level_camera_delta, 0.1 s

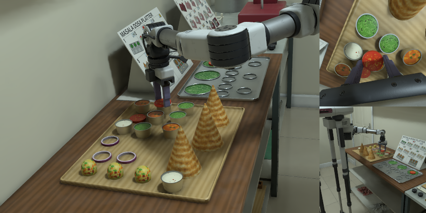R -44 553 1283, -1 100 0, 44 0 -90, 53. Base. Camera 631, -4 41 91, 100 10 0

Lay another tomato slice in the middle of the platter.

R524501550500500500498 B500500500
